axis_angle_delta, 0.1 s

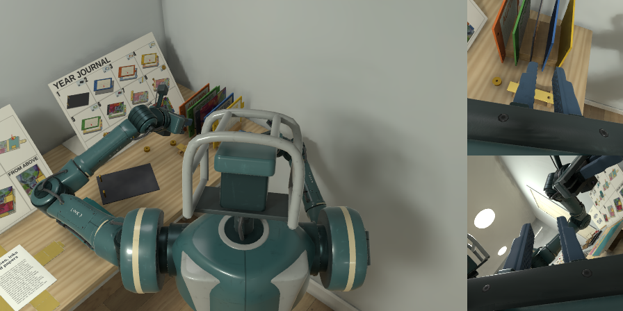R 483 0 176, -23 84 49, 49 53 -69, 30. L 563 162 170, 68 -45 -57, -56 -83 -1, 20. Base. Camera -556 30 1071, 73 -1 -68, -1 -100 0

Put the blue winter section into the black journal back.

right position: 0.0 0.0 0.0
left position: 1.9 -1.7 -1.2; rotation: -0.07 0.87 -0.48 0.1
base: 0.0 0.0 0.0
